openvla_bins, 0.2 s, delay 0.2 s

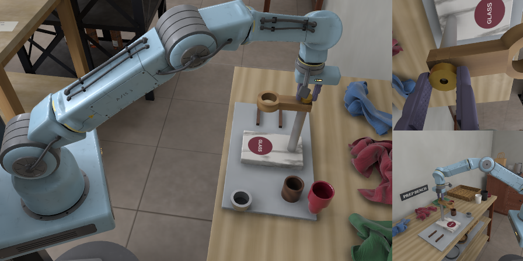R 277 -93 953, 0 69 73, -99 -7 7, 29. Base. Camera 890, -1 -68 -73

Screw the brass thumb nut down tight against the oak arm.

131 126 130 128 184 188 67 128 128 128
